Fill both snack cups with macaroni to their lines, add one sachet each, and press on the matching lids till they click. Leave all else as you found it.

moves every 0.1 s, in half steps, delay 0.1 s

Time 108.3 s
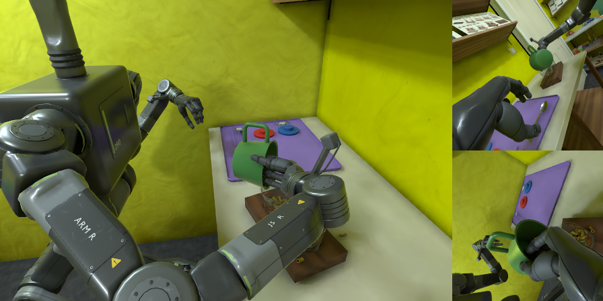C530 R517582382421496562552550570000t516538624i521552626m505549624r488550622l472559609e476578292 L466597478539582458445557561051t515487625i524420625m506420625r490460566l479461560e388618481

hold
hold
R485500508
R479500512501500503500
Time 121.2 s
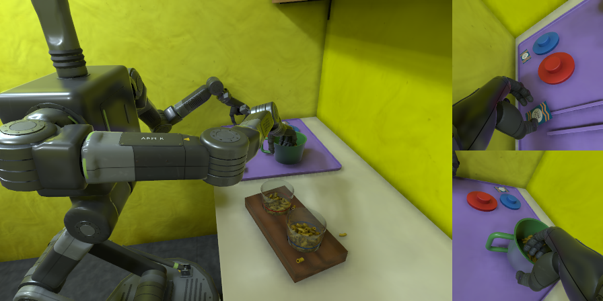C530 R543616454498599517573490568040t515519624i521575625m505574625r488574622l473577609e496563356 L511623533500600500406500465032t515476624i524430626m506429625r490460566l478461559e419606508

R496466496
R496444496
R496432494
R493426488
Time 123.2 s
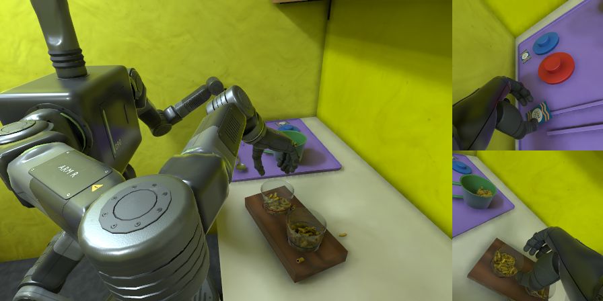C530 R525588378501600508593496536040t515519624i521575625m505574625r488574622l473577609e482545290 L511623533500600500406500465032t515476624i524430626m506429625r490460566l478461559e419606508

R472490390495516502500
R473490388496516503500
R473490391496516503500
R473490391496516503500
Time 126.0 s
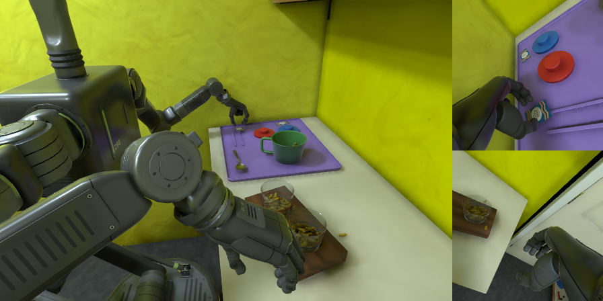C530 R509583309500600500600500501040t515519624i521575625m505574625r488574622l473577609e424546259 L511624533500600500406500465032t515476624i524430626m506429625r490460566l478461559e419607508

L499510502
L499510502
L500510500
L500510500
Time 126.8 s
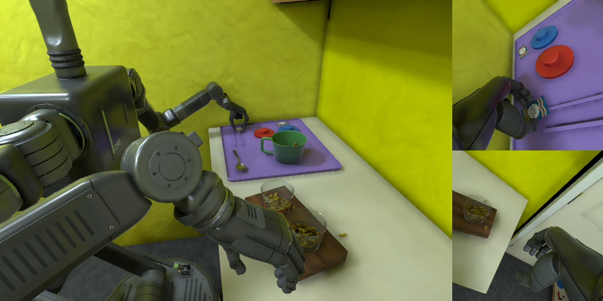C530 R509583309500600500600500501040t515519624i521575625m505574625r488574622l473577609e424546259 L510629534500600500406500465032t515476624i524430626m506429625r490460566l478461559e417608507

L501510498
L500510500
L500498500
hold
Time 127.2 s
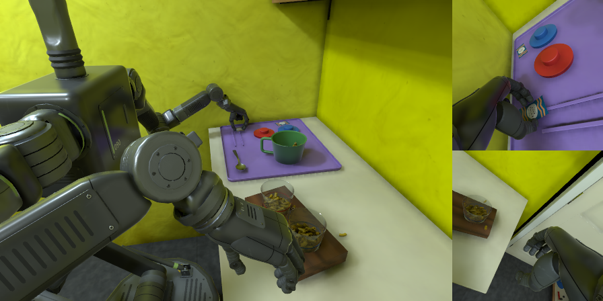C530 R509583309500600500600500501040t515519624i521575625m505574625r488574622l473577609e424546259 L511630533501600500406501465032t515477624i524430625m506429625r490460566l478461559e417608506

hold
hold
hold
hold
Lt500499500i500503500m500502500
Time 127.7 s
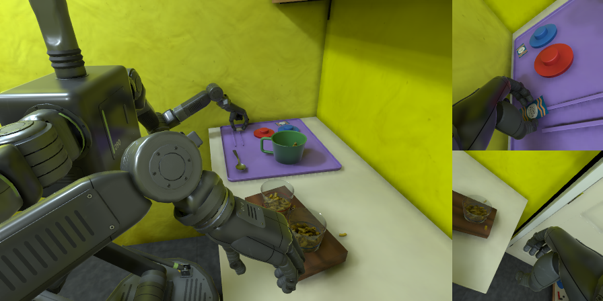C530 R509583309500600500600500501040t515519624i521575625m505574625r488574622l473577609e424546259 L510630533500600500406500465032t515477624i524430625m506429625r490460566l478461559e417608506

L502500501t500496500i500505500m500505500
Li500505500
Lt500496500i500506500m500505500
Lt500497500i500506500m500505500
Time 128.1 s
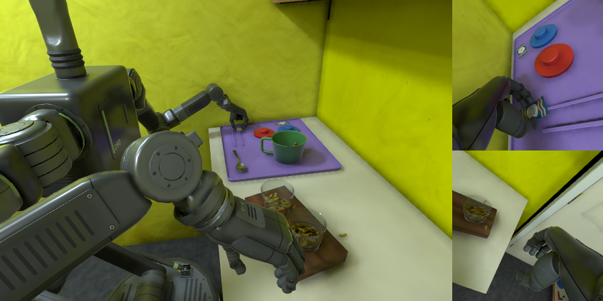C530 R509583309500600500600500501040t515519624i521575625m505574625r488574622l473577609e424546259 L511630534500600500406500465025t515474624i524434626m506434625r490460566l478461559e417608506

Lt500497500i500506500m500505500
Lt500497500i500506500m500505500
Lt500496501i500507500m500505500
Lt500496500i500507499m500505499
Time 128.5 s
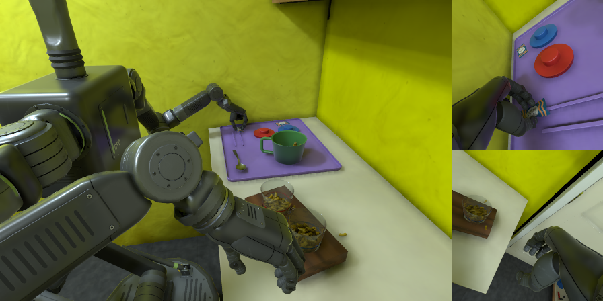C530 R509583309500600500600500501040t515519624i521575625m505574625r488574622l473577609e424546259 L511630534500600500406500465016t515471624i524440626m506439626r490460566l478461559e417608506

Lt500495500i499508499m500506500
Lt500493500i499507500m500505500
Li500506500m500505500
Lt500494500i500506499m500506500
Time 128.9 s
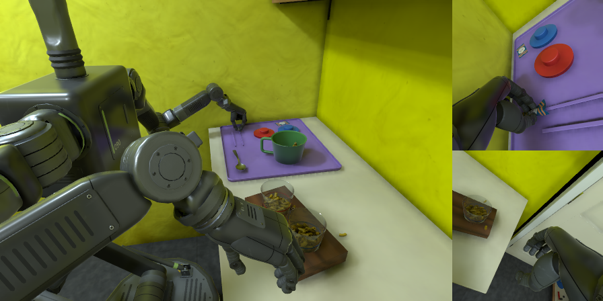C530 R509583309500600500600500501040t515519624i521575625m505574625r488574622l473577609e424546259 L511630534500600500406500465005t515466625i524448626m506444626r490460566l478461559e417608506

Lt500492499m500506499
Lt500491499m500506499
Lt500493498i499503499m500503498
Lt501487495i498507497m500506497r500500499l501500499
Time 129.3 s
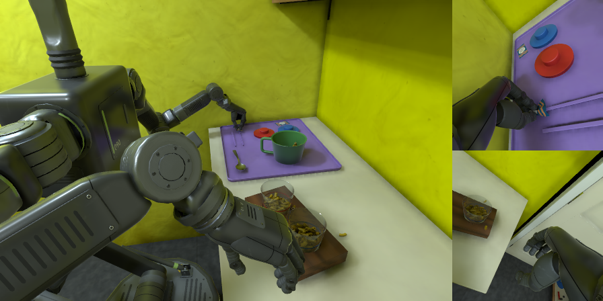C530 R509583309500600500600500501040t515519624i521575625m505574625r488574622l473577609e424546259 L511630534500600500406500465000t515464626i525450626m506449626r490460566l478461559e417608506

Lt501481493i496510496m499508496r500500497l501500497
Lt502478492i496511496m499509496
Lr500500497
Lr500500497l501499497
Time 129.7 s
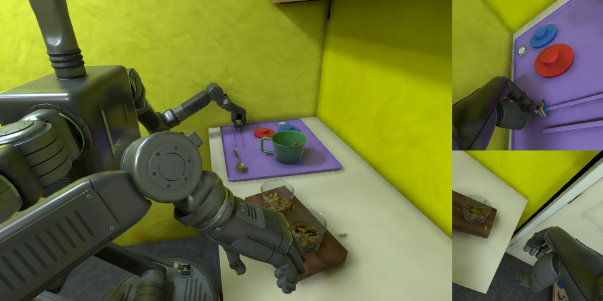C530 R509583309500600500600500501040t515519624i521575625m505574625r488574622l473577609e424546259 L511630534500600500406500465000t515463625i525451625m506450625r490460563l479461557e417608506

hold
Lr500500497
Lr500500497l500500498
Ll500500498
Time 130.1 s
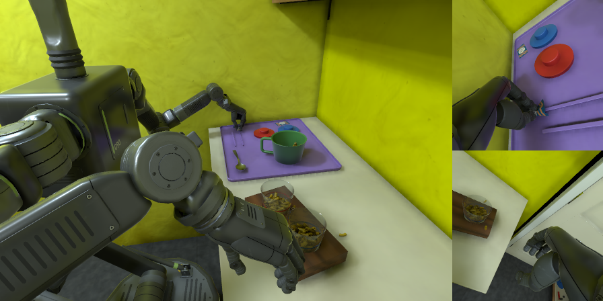C530 R509583309500600500600500501040t515519624i521575625m505574625r488574622l473577609e424546259 L511630534500600500406500465000t513463625i525452625m506449626r490460560l479460554e417608506

Lt504479492r500499497l500500498
Ll500499498
hold
Lr499499499
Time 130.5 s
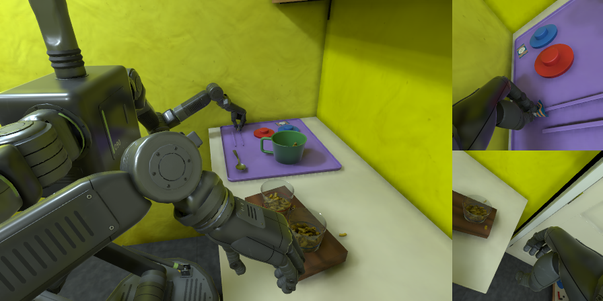C530 R509583309500600500600500501040t515519624i521575625m505574625r488574622l473577609e424546259 L511630533500600500406500465000t511462625i524454624m506448627r490459557l479460552e417608506

Ll500499499
Lr499499499
Lr500498499l500499500
hold
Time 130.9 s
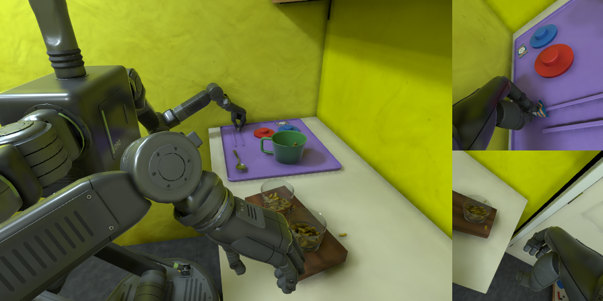C530 R509583309500600500600500501040t515519624i521575625m505574625r488574622l473577609e424546259 L511630533500600500406500465000t511462625i524454624m506447627r490458556l478458551e417608506

L500498500
L500482500
L501460498
L502430496
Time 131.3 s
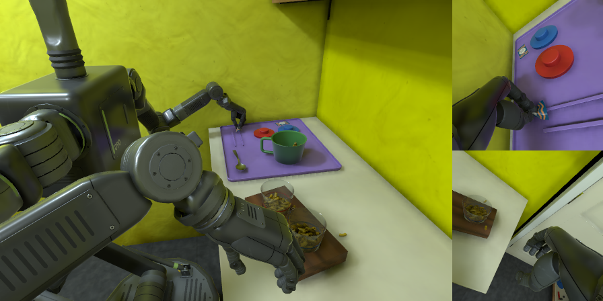C530 R509583309500600500600500501040t515519624i521575625m505574625r488574622l473577609e424546259 L510628533500600500406500465000t510461624i524455624m506446628r490457556l478458551e418608507

L502412487500502500500
L505406467500508500500
L508420444499514502500
L512440421500518500500
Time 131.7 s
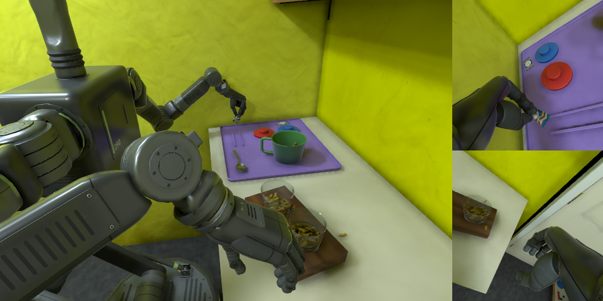C530 R509583309500600500600500501040t515519624i521575625m505574625r488574622l473577609e424546259 L511610529500600500405500469000t508462624i523456623m506447627r490457556l478458551e421603512

L513458406500520500500t508480493
L514466400499522502500
L514468400499522502500
L514470400500522500500
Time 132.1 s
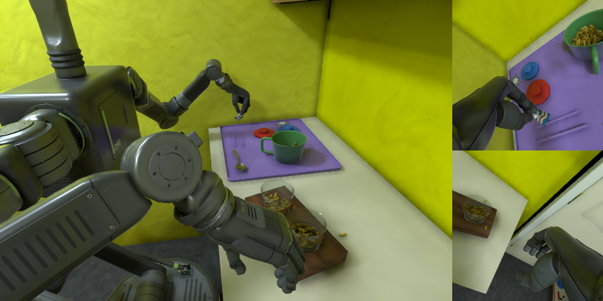C530 R509583309500600500600500501040t515519624i521575625m505574625r488574622l473577609e424546259 L514601509500600501401500483000t509462624i523456624m506446628r490457556l478458551e428600513

L513470397498524499500
L513472397498524499500
L513472397498524499500e552478499
L513478397499522502500e556478494
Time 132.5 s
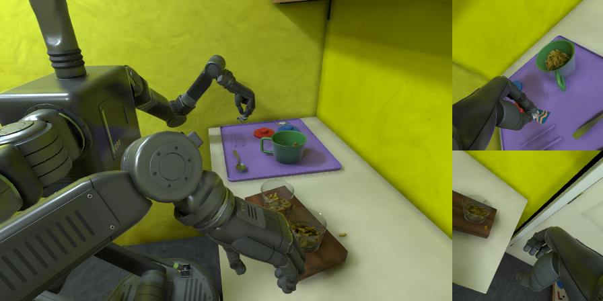C530 R509583309500600500600500501040t515519624i521575625m505574625r488574622l473577609e424546259 L517595487500600501400500500000t509462624i523455624m506446628r490457556l478458551e438598512

L513482397499522502500e557476493
L514486395498524499500e557482484
L513492397498524499500
L514494395498524499500m500513493e563500458
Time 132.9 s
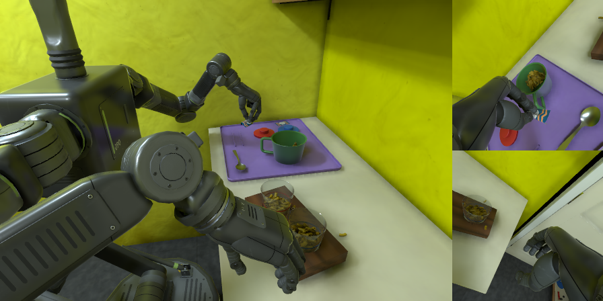C530 R509583309500600500600500501040t515519624i521575625m505574625r488574622l473577609e424546259 L520592465500600501401500517000t509462624i524455624m506446628r490457556l478458551e450593511

L513494397498524499500e561488463
L514494395498524499500m499513493e559488458
L514494395498524499500
L513494397498522499500
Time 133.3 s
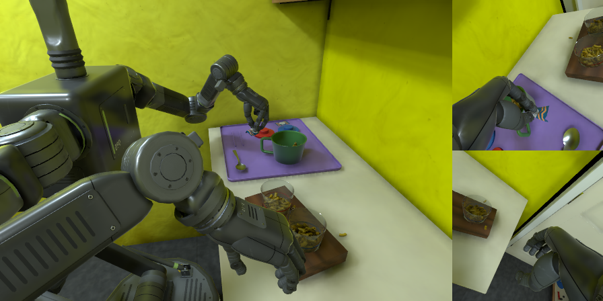C530 R509583309500600500600500501040t515519624i521575625m505574625r488574622l473577609e424546259 L523591443500600501406500534000t510462625i524454624m507446627r490457556l478458551e464592502

L511494396500522500500
L511494396500524500500
L511494396498524499500
L511496396498524499500
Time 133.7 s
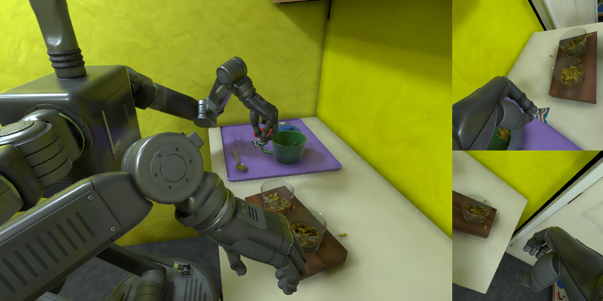C530 R509583309500600500600500501040t515519624i521575625m505574625r488574622l473577609e424546259 L526590420500600501413499549000t510462625i524455624m506446627r490457556l478458551e476591487

L511496396498524499500
L512496399498522499500
L511502401498522499500
L508518415500520500500e521482457
